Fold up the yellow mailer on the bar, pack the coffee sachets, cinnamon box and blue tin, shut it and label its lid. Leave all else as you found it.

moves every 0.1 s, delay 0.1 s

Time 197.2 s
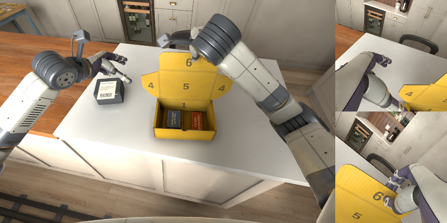C552 R525580370502593538505462592014t515534623i523563625m506563624r490540566l479539559e588593310 L466593368573564524531500405096t515513623i524394624m506394625r490460566l478461559e387601278 E500552

Rt500499500i500502500m500500501r500500501l500500501
Rt500501500i500501500m500499500r500500499l501500500
Rt500505499i500498500m500497499r500501498l500501498
Rt501511497i499494499m500494498r500500497l501500497
Rt499497502i501500501m500498501r500500502l500500502
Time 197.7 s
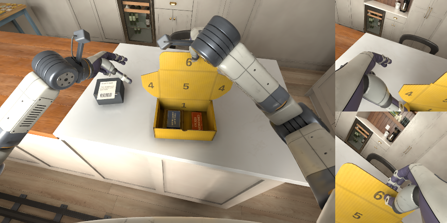C552 R525581370502593538505462592006t516539622i523561624m506559624r490540564l479539557e588593310 L466593368573564524531500405096t515513623i524394624m506394625r490460566l478461559e387601278 E500552

Rt499491503i501500502m500504502
Rt500498501i500502501m500501501
Rt501510497i499495498m500495498r500501498l500500498
Rt502517494i499493497m499491497r500500497
Rt499500502i501497501m500496501r500500501l500500501
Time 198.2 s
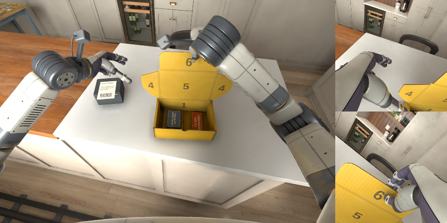C552 R525581370502593538505462592003t516540623i523558625m506558625r490541565l479539559e588593310 L466593368573564524531500405096t515513623i524394624m506394625r490460566l478461559e387601278 E500552

Rt500498501i500502501m500501500
Rt500505498i499498499m500497498r500500499l501500500
Rt502513494i499495497m499494496l501500497
Rr500500497
Rt502512495i499494498m500493497r500500497l501500498
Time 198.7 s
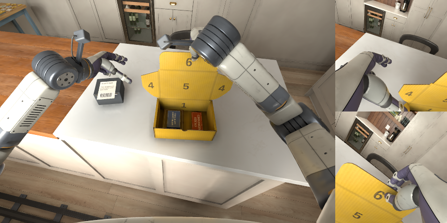C552 R525581370502593538505462592000t515542623i523557624m506557624r490540564l479539557e588593310 L466593368573564524531500405096t515513623i524394624m506394625r490460566l478461559e387601278 E500552

Rt501511496m500493497r500500497l500500498
Rr500500497l500500498
Rr500500497l500500498
Rt501512495l500501498
R500500496506500500500r500501498l500501498 Lt500497501i500503501m500502500
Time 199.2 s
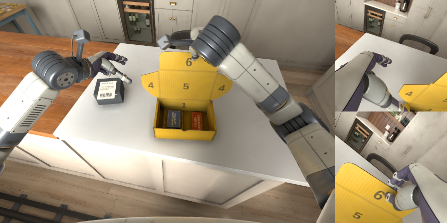C552 R525581370502593538505462592000t515542623i523556624m506556624r490540559l479539554e588593310 L466593368573564524531500405096t515513623i524394624m506394625r490460566l478461559e387601278 E500552

R499502489516501499500 L501501500t500492502i500505502m500505501r500500498l501499499
R499505482525501498500 L502501500t500496501m500503500r500500499l501500500
R499508478531500498500r499501499l500501499 L503501500t500486503i500508502m500509501r500500498l500499499
R499511477533500498500e524524471 L502501500t499497501i500499500m500501500r500500501l500500501
R499516478533500498500e522523469 L502502501t500489501i500501500m500505500r500500499l500500499
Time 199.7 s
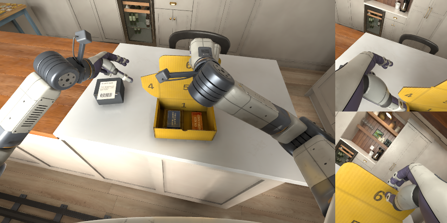C552 R525582364505573568505432573000t515543622i523557625m506557625r490541557l478541552e595600303 L467593368573564524531500405084t515502626i523404627m506401626r490460565l479461558e388602279 E500552

R499521481531500498500t502510496m499491496r500501499e519522469 L502502502t500503498i500496498m500501499r500500501l500500501
R499526484529500498500e514521470 L502502502l500500501
R500530489526500498500t501507498i498489497m499489495r500501499e510518474 L502503502t500504499m500502500
R500534493524500498500e506515479 L502503503
R500535498521500498500t501502500i499492498m500490496 L502503504t500497500i501499499
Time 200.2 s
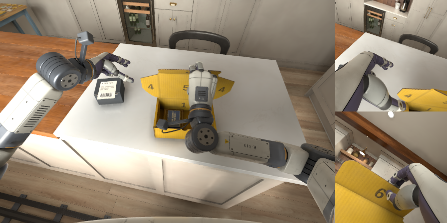C552 R524589356506529596503404529000t516547621i523559626m506559626r490543556l478541551e602610290 L467594368573564524531500405083t515502625i523405627m506404625r490460566l479461560e389602280 E500552

R500536500519500498500t501500500i499494498m500492496 L502503504500501500500t500486501i500498500m500506500r500500499l500500499
R500534501515500498500t500501499i500498499m500496498 Lt500497500i501495498m500505500r500500501l501500500
R500532503512500499500t500502499i500501500m500501500 L502502501t500500499i500502498
R500528507509500499500t500501499i500503500m500503500 Lt500501499i500506498m500503500r500500501
R500525510505500499500t500499499i499503500m499503500 L501502501t500500499i500503500m500502500
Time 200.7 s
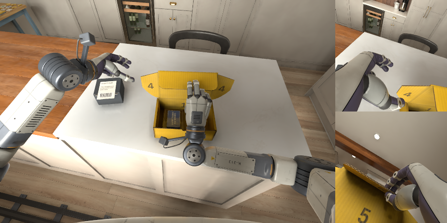C552 R524602355506500600500400500002t516543622i524561626m506561626r490543556l478541551e601615284 L468595368573564524531500405074t515497625i523406626m506409625r490460566l479461560e389603279 E500552

R500514507498501500500t500500499i499500500m499500500 L501502502t500485500i500502501m500510499r500500498l500500499
R500499499490501501500t500498500i500500499m500500499e504498499 L502503503t500497500i500504500m500503500r500500499l499500500
R500485494484501501500t500490501i500503499m500502498r500500503l500500502 Lt500498500i500501499
R500475493480500501500t500485502i500504499m501503498r500499504l500499503 L502501501t500490499i500504499m500505499r500500499l500500499
R500471496479500501500t499486502i500506499m501505499r500497504l501497504 L502501500t500499500i500502500m500503500r500500501l501500500
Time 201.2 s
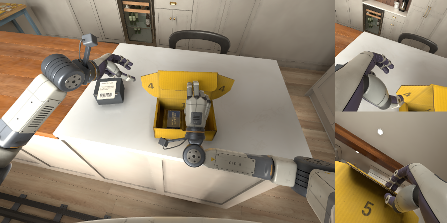C552 R524603354506511599501401511015t516537622i523567626m506567625r490542558l478541552e601616283 L469596369573564524531500405062t515490624i523411626m506415625r490460565l478461559e390603279 E500552

R501469499480500501500r500498505l501498505e503491509 Lt500501500i500505500
R502469503481500502500t500495501m500503500r500500504l500500503e500489514 L501502501t500502500i500505500m500501501
R504468505482499504500i500499500m499500500r500500504l500501503 L501502502
R513476504483498510500m500499500l500500502 L502502501t500497500i500505500m500504500
R526490502483496516500i500498501m500498500r500500502 L502502500i500505500
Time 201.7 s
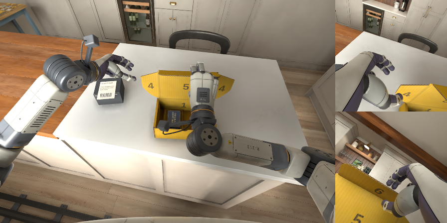C552 R525589354504544590505410544032t515524624i523571625m506572625r490540564l478540558e603611287 L470596369573564524531500405053t515486624i523418625m506419625r490460566l479461559e390604280 E500552

R538502501482496521500r500500501 L503502500t500496500i500505500m500504500
R543507503482496524500e544479472 Li500501500m500502500
R544510504482496525500l501500501e547473468 L503501500t501485498i500507499m500507498r500500498l500500499
R545512504482496524500e548466462 L501502501t500497500i500504500m501503500r499500500l500500501
R546513504482496523500e547459457 L501502501t499498500i500505500m501504500
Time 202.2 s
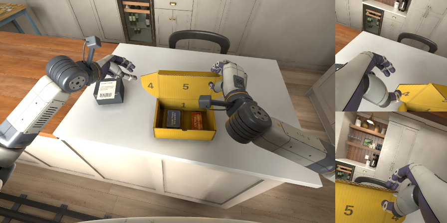C552 R543591356476566571531436570031t515524624i523570626m506570625r490540566l479539560e619602278 L471597369573564524531500405035t516476624i523426625m506427624r490460565l479461559e391604280 E500552

R548515505482496522500e544450455 L501501501t500497500m500502500r499500500l500500499
R549516506482496521500e537446457 L501501500t501485497i500507499m499507498r500500497l500500497
R550517508482496520500e528447462 L501501500500501500500t500498500i500502500m500502500r501500500l501500500
R544513516482496520500 L501501501t500490498i500508499m500507499r500500499l500500499
R530506526483497519500 Lt499508502i500499501m500498502r500500502l500500502
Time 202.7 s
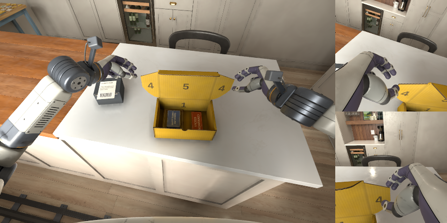C552 R567599358446570547543475587030t515524624i523569626m506570625r490540566l479539560e640578257 L471598370574563523530500405023t516470623i523431625m506432624r490460565l479461558e391605281 E500552

R514499525487497516500 Ll500500501
R501495511491498511500 Lm500496501
R496496499494499506500
R496497495
hold
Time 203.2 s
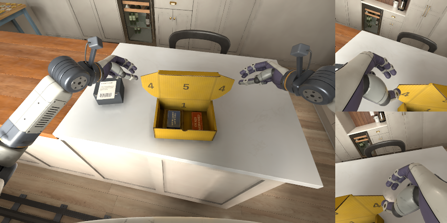C552 R571598364431564532542500591030t515524624i523569626m506570625r490540566l479539560e641573257 L472598370574563523530500405031t515476624i523431626m506430625r490460566l479461559e392605280 E500552

hold
hold
hold
hold
R496504501t500503499i500498499 L504504500t500496499i500503499m500501499
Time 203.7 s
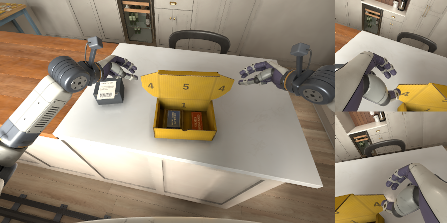C552 R571598364431564532542500591030t515524624i523569626m506570625r490540566l479539560e641573257 L472598370574563523530500405031t515476624i523431626m506430625r490460566l479461559e392605280 E500552

R492508503t500508498i500495499m500497499r500500498l500500498 L509508501t501492499i500505499m500503499r500500498l500500499
R489511505t500504500i500496500m500496500r500500501l500500499 L512511503t500496500i500504500m500504500r500499500l501500500
R489511506t500502501i500497501r500500501l500500501 L512511504t500497501i500504501r500500501
R489511506500499500500t500501501i500496500m500497501r500500501l500500501 L511510504500499500500t499498501m500504501r500500501l500500501
R489510505t500503501i500495500m500496501 L511510502t500496500i500504499m500504500
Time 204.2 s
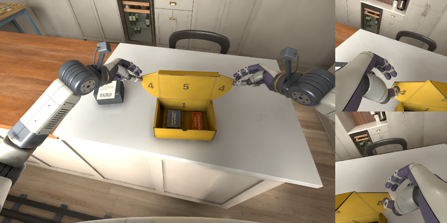C552 R566602366431564532542500591021t515529624i523565626m506566625r490540566l479539560e639578260 L476602371574563523530500405021t515470625i523436626m506434625r490460566l479461559e395607281 E500552

R491508504t500504500m500495500 L509508501i500503499m500505500
R494505502t500503499m500498499 L507506501t500495499i500504499m500501499l500500499
R496503501t500509497i500496498m500496498r500500498l500500498 Lt500499500i501500500m500502500l501500500
Rt500501500i501500500m500499500r500500499l501500500 L501501501t500495499i500501500m500502500r500500499l501500499
Rt500498501i500501500r500500501 Lt500501500i500499500m500501500r500500499l501500500
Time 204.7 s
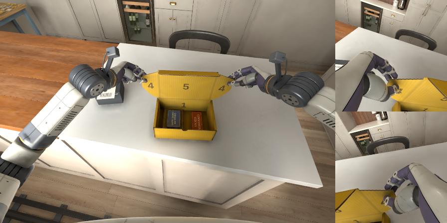C552 R563605367430564532541500591008t515536623i523558624m506560624r490540565l479539559e637582264 L480605372574563524530500405011t515466624i524440625m506439625r490460566l479461560e398610282 E500552

Rt500500501i500498501m500497501r500500501l500500501 Lt500497500i500504500m500504500r500500501
Rt500503500i500496500m500496500 Lm500504500r500500501
Rt500504500i500495500m500495500 L500500500t500497500i500504500m500504500
Rt500504500i500495500m500495500 Lt500496500i500504500m500504500
Ri500495500m500499500 Lt500501500i500504500m500505500
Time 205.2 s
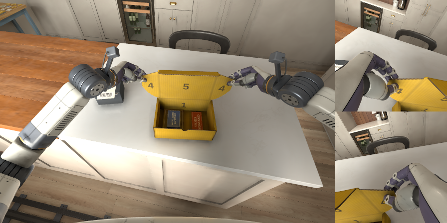C552 R563605367430564532541500591003t515537624i524555625m506557625r490540566l479539560e637582264 L479605372574563524530500405004t515463624i524444625m506443625r490460566l479461559e398610282 E500552

Rt500502499i500499499m500498499 Li500504500m500499500
Rt501508497i499497498m500495497r500500498l500500498 Lt500495499i499501500m500502499r500500499
Rt501515494i498495497m499492496r500500497l501500497 Lt501487496i499503498m500504497r500500497l500500498
Rt502517493i498493497m499491495r500500497 Lt502482494i498505497m499509496l500500497
Rt502516494r500500497l501501497 Lt502483493i498507496m499510495r500500497
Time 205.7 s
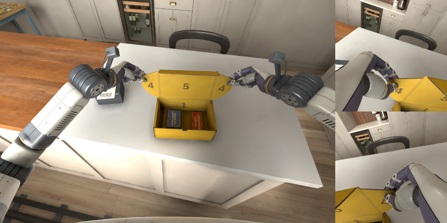C552 R563605367430564532541500591000t515540623i523552624m506556625r490540564l479539557e637582264 L480605372574563524530500405000t515461624i523448625m506444625r490460565l479461558e398610282 E500552

Rr500500497 Li498507497r500500497l501500497
Rr500500497l500500498 Lt502484494r500500497
Rr500500497l500500498 Lr500500497l501499498
Lr500500497l500500498
Rt502515494r500501497l500501498
Lr500499497l500500498
R501500499500504501500 L500500498500496500500
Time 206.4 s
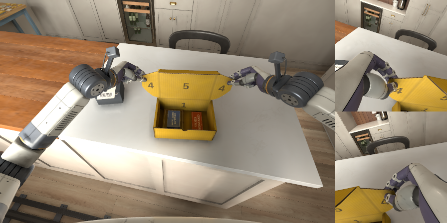C552 R563605367430564532541500591000t515540623i523552624m506555625r490540558l479540553e637582264 L480605372574563524530500405000t515460624i523448624m506445625r490460559l479461553e398610282 E500552

R500501496500510501500r499501499l500501499 L500501495500490499500
R499501493501515502500 L501501493500485498500r499499499l500499499
R498501491502517502500 L501501492501483498500
R498501492502517502500i499494498m499491496r500501499e493516501 L501501492501482498500
R498501493501518502500 L501501492501482497500r500498499l500499499
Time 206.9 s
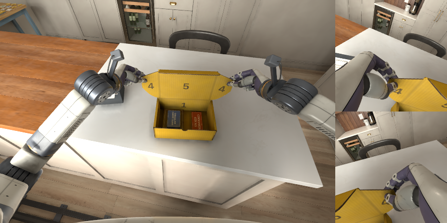C552 R563605365436562544556500583000t515540623i523552624m506556625r490541557l478542552e635587263 L480605370570562537546500411000t515460624i523448624m506444625r490459557l479460551e403615281 E500552

R496501491502518503500 L503501490502483496500e520516494
R493502486505517505500m500489495r500501499 L506502486505483494500e522519489
R489502483508517507500 L509502482507483493500
R487502481509517507500 L511502479507483492500i499506498m499512494
R484502483510516507500 L514502481508484492500
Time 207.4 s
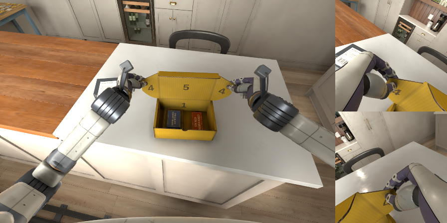C552 R561606360449554567579499561000t514541623i524552625m507557626r490543556l478542551e629599263 L481605365559553560571500430000t513459623i523448624m506443626r490457556l478459551e414625275 E500552

R482503487511514507500t504513495i498493497m499488494 L517503485510486491500
R480503490513512507500e468535499 L518503488512487491500
R479502490514512507500e467532498 L518503488513488492500t504486494i499509496
R476503491514512507500i498491496m499492496e462533499 L522504489513488492500e531512483
R472505493514512506500e456533501 L527504490513488493500i498509496m500508497e535510487
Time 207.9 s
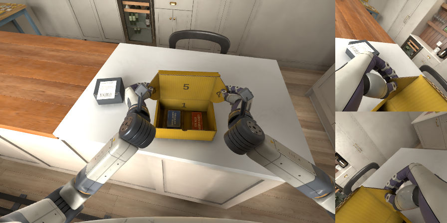C552 R554606354463533587592499539000t515541623i524554625m507554624r490543556l478542551e615617262 L487606358547533582587500450000t514459624i523446625m505446624r490457556l478459551e429635265 E500552

R474508492511509504500 L525506489511491494500e529508488
R483511488506504502500t502515494m499494497 L515510485506496497500m501505498e512505486
R491514483 L506514482t501482493
R494516481 L503516480
R495518481 L503518481
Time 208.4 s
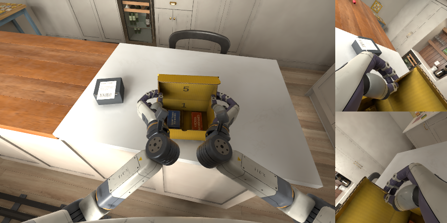C552 R546609349475517595597501526000t516539624i524554625m507554624r490543556l478542551e601627259 L494609351537517591593499463000t516461624i523446625m506446624r490457556l478459551e439638258 E500552

R496521483 L503521482
R499524485499497499500 L500524485500503501500
R504526487499495499500e519491483 L495525487499505501500e475498485
R505521491499494499500 L493520492499505500500e475497491
L496512497499504500500t502484494i498510496e485498496
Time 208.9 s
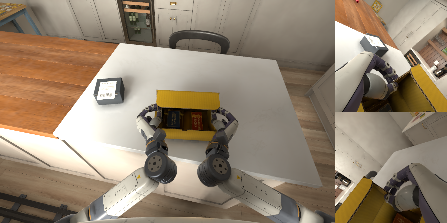C552 R547619340473516595596500527000t516539624i524554625m507554624r490543556l478542551e605627251 L493619343538516591592499461000t515460624i524446625m507446625r490457556l478459551e433639249 E500552

R500505500
hold
Rt502516494i498492497m499494498
R499502501t501512496i498494498m499496499
R499502500t500504498i499498499m500499499
R499502499t500499500i500501500m500501500
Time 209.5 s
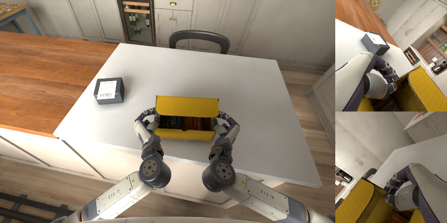C552 R548621339470516594595500530000t516539624i524553625m506554624r490543556l478542551e609625249 L492621342541516590591499458000t515460624i524447625m507446625r490457556l478459551e429638248 E500552

R499502498t500497500i500503500m501503500
R499501494t500499500i500500499m500501500 Lt504483494
R500502480t500498500i500501499m500502499
R504504467t500494500i500506500m500505500r500500501l500500501
R519504467t500490500i501512500m500510500r500498504e525482477
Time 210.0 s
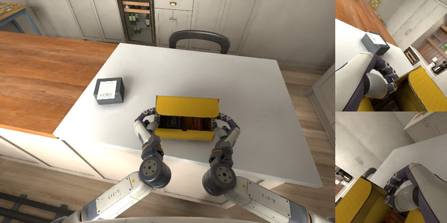C552 R547622335470517594595500531004t515537624i524556625m507556624r490543556l478542551e609625246 L492621342541516590591499458000t515460624i524447625m507446625r490457556l478459551e429638247 E500552

R533499480499499499500t500494501i500507501m500507501r500499504l501498505e538467485
R536488517493492494500t500493501i500507501m500508501r500498506l500499503e545455509
R529478549486485489500t500494501i499505501m500507501l501497504e544447530
R523472558483480486500t500494500i500505500r500500504l501498503e542438536
R518471547482479484500r500500502e536435529
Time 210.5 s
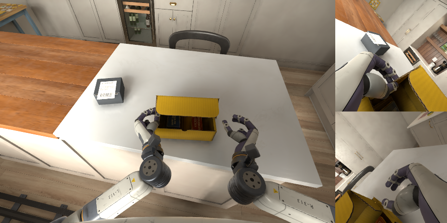C552 R560619335462528588591496541028t515526625i524569626m507569625r490540562l478540556e627608246 L492621342541516590591499458000t515460624i524446625m507446625r490457556l478459551e429638248 E500552

R511472531482479484500t500495500i500504500m499504500r500500502
R501474518482480485500t500496500i500504500m499504500r500500502l500501501
R490476508482480485500t500495500i500505500m500505500
R480478500481480484500t500496500i500504500m500504500l500501501
R473480495481479484500t500495500i500504500m500504500
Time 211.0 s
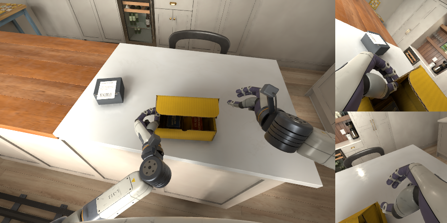C552 R563607349448564557569492572041t515519625i524575626m506575625r490540566l479539559e639582257 L492621342541516590591499458000t516460624i524446625m507446625r490457556l478459551e429638248 E500552

R471482492482479485500t500495500i500504500m500504500
R470483491482479485500t500495500i500504500m500504500
R469484491481479484500t500496500i500505500m500504500
R468485492481479484500t500496500i500504500m500504500
R466489495482479485500t500497500i500503500m500503500
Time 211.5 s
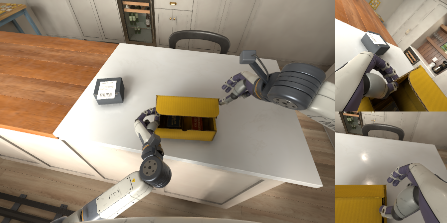C552 R549598343456589515538504592055t515512625i524582626m506582625r490540566l479539559e631581278 L492621342541516590591499458000t516460624i524446625m507446625r490457556l478459551e429638248 E500552

R462501502482479485500i500502500m500502500
R460513510483480485500
R464519513486484487500e457497540
R472519511489488491500
R485512507494494495500
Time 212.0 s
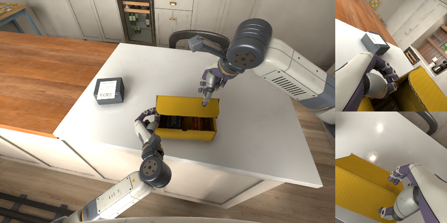C552 R532600343482595476509526596061t515509625i524585626m506585625r490540566l479539559e610580304 L492621342541516590591499458000t516460624i524447625m507446624r490457556l478459551e429638248 E500552

R495505502
hold
hold
R501503499506500500500t500503500i500499500m500498500 L500501499t501491497i499504499m499503499
R500506497512500500500t501508500i499496500m500496500r500500498l500500499 L500501497t500501500i500501500m500501500
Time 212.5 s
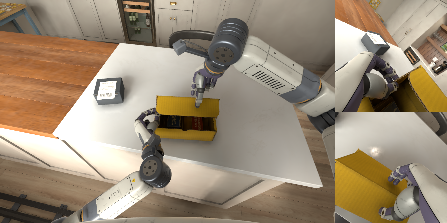C552 R528603345488595470505531595061t515509625i524585626m506585625r490540566l479539559e605579308 L492621342541516590591499458000t516460624i524447625m507446624r490457556l478459551e429638248 E500552

R500508495516500499500t500502500i500499500m500499500r500499500l500500501 L500501496t500502500i500498500m500498500
R500507494516500499500t500507499i500495500m500496499r500500499l500500499 L500500493t500500499i500500499m500499500
R500507495515500499500t501513498i500493499m500492498r500500497l501500497 L497502480t500501499i500498499m500498499
R499508495514500499500t501518497i499490499m500490498l501500497 L492504467i500500499m500500499
R500505497510500499500t500497500i500501500m500501501r500500502l500500502 L477503469t500512500i500489500m500489500r500501502l500501501e472493475
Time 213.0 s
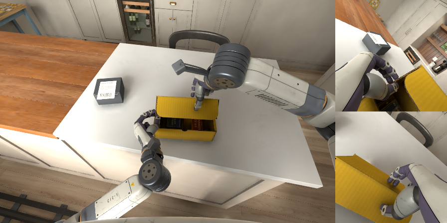C552 R528606343490599493505507600046t515517624i524579625m506579624r490540564l479539558e609582303 L491622338542517589591499458004t516463624i524444625m507444625r490457556l478459551e428638244 E500552

R500504498505500500500i500502500m500500501r500500502l500500502 L465499479500500502500t499511501m500489501r500502506l501502505e461488482
R499506498508500500500t499491501i501502500m500501501r500500502l500500502 L469497490500501511500r500501504l500501504e464487493
R499509497515500499500t499498500r500500501l500500501 L482496496501502522500i499497501r500503504l501501506e475489501
R500511495519500499500t500509500i500497500m500498500 L490495499501503529500r500502504e481491507
R501512494520500499500i499496500m500496499r500500498l500500498 L492494500501503530500l501501504e482491508
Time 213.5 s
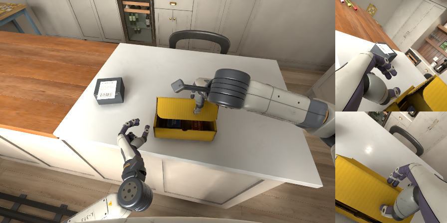C552 R528609343491599512505488599049t515514624i524578625m506579625r490540565l479539559e612585300 L480622328540523589589513457026t515474624i524433625m507433625r490459561l478460556e413634237 E500552

R501513493519500500500 L491494500501503530500l500500502e482491509
R500514493518500500500i499496500m500495499r500500497l501500497 L491495500501503529500r500500502e482490508
R500514493518500500500t499505499r500501498l501501498 L490496501500503529500r500499501e481489508
R500515493517500500500i500496499m500495499 L489496502500503529500i500499500m499499500r500499501e480486508
R501517493517500500500t500505499r500501499 L486497501501503530500r500499501e476483506
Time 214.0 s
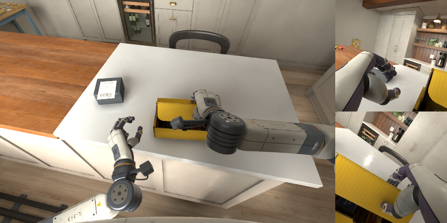C552 R527614340491590544505457590040t515521624i523576625m507576625r490540563l479539556e614593294 L474620328528540587568555452026t515474625i523433626m507433625r490461565l479461559e403629241 E500552

R501519492517500500500t500503500i500497500m500497500 L482498502501503529500t500501500i500498500m500498500e473480506
R500518492514500500500t500501500i500500501m500499500 L474501512501503525500e469475508
R500515494t500499500i500502500m500502500 L467503524500502521500t500502500m500498500e467470511
R500510495496500500500t500499500 L462505532500501517500i500499500m500499500
R500507495487500500500 L460505536500501515500
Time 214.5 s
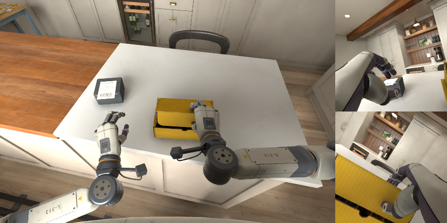C552 R527621337490577564505437577040t515521624i524576625m507577625r490541562l479540556e614600288 L462620332511549587534580451029t515475625i523431626m506431625r490460566l479461559e389617245 E500552

R500506494482501499500t500499500i499501500m500501500e497494509 L459505537500502515500
R500506493480501499500m500499500e496493511 L460506536500502515500
R499507494476501500500e497492511 L462507536500501514500
R500510495473500501500i500499500e497491509 L464508536501501512500
R500512497475500501500i500499500m499495499e498492508 L476510532500501508500
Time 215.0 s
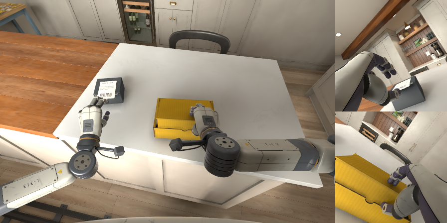C552 R527624333491592538505462592045t515520624i523579625m507582625r490541562l479540556e613597291 L442623350500550587510586450031t515476625i523430626m506430625r490460566l479461559e377603250 E500552

R500513498479500501500t500497500i501499500m499494499r500498503l500499504 L487513526500500505500
R500512499484500500500m499494500 L497509515
R500509499488500500500l500499502
R500498500r500500502l500500501
R500488499498500501500
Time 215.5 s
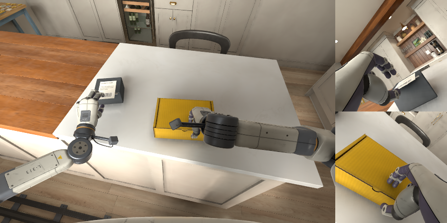C552 R527630331491599506506495600045t515517624i524578625m506576625r491539565l479539559e612595293 L435627361497550587503587450031t515476625i523430626m506430625r490460566l479461559e377602253 E500552

R500488500m500501500r499501501
R500495500500500500500m500502500
Rr500501500
R500500500
Rm500501500
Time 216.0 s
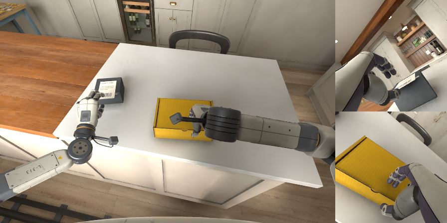C552 R527627330490599504506496600045t515517624i524578625m506577625r490540566l479539560e612594294 L435627361497550587503587450031t515476625i523430626m506430625r490460566l479461559e377602253 E500552

hold
R501498501500498500500 L500501502t500499500i500501500
R505488506500492499500t500505500i500498500m500497500r500500499l500500499 L502508515500496500500t501494499i500503499m500502499r500500499
R511479511500484499500t500503500i500497500r499500500l500500499 L504514528500493500500t500495500i500505500m500505500r499500500
R517481517501476498500t500503500i500498500m500499500 L504514529500494500500r499500500e521519519
R521489520501471498500t500502500i500496500m500497500r500500501l500500501 L502510521t500498500i500504500m500504500r500500501
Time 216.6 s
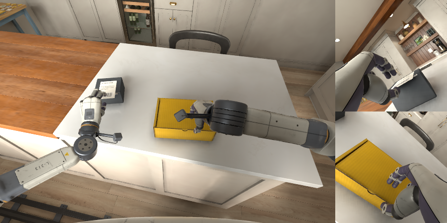C552 R529622333491600503494496600041t515520624i524576625m506575625r490540565l479539559e617589294 L436630367493550586505587451024t515472624i523433625m506432625r490460566l479461559e382607257 E500552

R521495520501469498500t500502500i500499500m500499500r501500500l501500500 L500507512500499500500t500497500i500502500m500501500r501500500
R520496519501469498500t500503500i500496500m500496500 L499505506t501493498i500503499m500502499r500500498l501500498
R520496519501469498500t500502500i500499500m500499500 L498502503t500496500i500505500m500504500r500501500l501500500
R521496521501468498500t500506499i499497499m500497499r499500498l500500498 Lt500497500r500500501l500500501
R521497522501468498500t499500500i499500500m500499500r499500500l500500501 Li500504500m500504501r500500501l500500501
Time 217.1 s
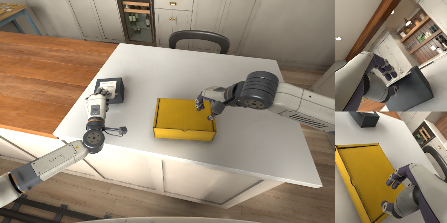C552 R539619342495600500445497583034t515523624i524572625m506572625r491540566l479539559e629578284 L435633373490550586507587451013t516466623i524439625m506437625r490460565l479461558e386611261 E500552

R522497522501468498500t500504500i500498500m500498500r500500499l500500499 Lt500497500i500505500m500504500
R521497520501469498500t500502501i501498501m500497501r500500501l500500501 Li500505500m500505500
R519497519501469498500i500497500m500496500 Lt500497500i500505500m500505500
R516498516501473498500t500502500i500496500m500496500 Lt499497500i500500499m500505500
R512498512501479498500t500503499i500498499m500498499 Lt499497501m500505500
